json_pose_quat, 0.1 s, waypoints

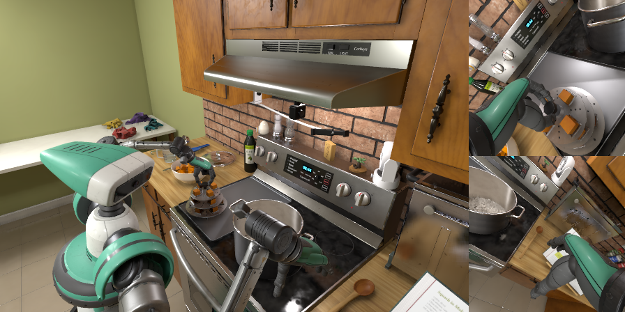R 329 -497 284, 0 0 -100, 100 0 0, 96, tips 15 -12 123, 21 106 124, 4 106 125, -13 107 122, -28 104 102. L 477 202 147, 0 1 -100, -93 38 0, 27, tips 15 -24 124, 24 -64 125, 6 -66 125, -10 -40 66, -22 -39 60. Base. Camera -17 -777 784, 51 75 -42, 82 -57 -3
{"right": {"position": [0.329, -0.497, 0.284], "rotation": [0.000, -0.707, -0.707, 0.000], "gripper": 0.096, "thumb": [0.015, -0.012, 0.123], "index": [0.021, 0.106, 0.124], "middle": [0.004, 0.106, 0.125], "ring": [-0.013, 0.107, 0.122], "little": [-0.028, 0.104, 0.102]}, "left": {"position": [0.477, 0.202, 0.147], "rotation": [0.002, -0.558, 0.830, 0.004], "gripper": 0.027, "thumb": [0.015, -0.024, 0.124], "index": [0.024, -0.064, 0.125], "middle": [0.006, -0.066, 0.125], "ring": [-0.010, -0.040, 0.066], "little": [-0.022, -0.039, 0.060]}, "base": [0.000, 0.000, 0.000]}

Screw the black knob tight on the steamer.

{"left": {"position": [0.477, 0.202, 0.142], "rotation": [0.003, -0.426, 0.905, 0.005], "gripper": 0.007, "thumb": [0.018, -0.055, 0.114], "index": [0.022, -0.052, 0.121], "middle": [0.005, -0.050, 0.119], "ring": [-0.010, -0.040, 0.063], "little": [-0.021, -0.039, 0.058]}, "base": [0.000, -0.001, 0.000]}
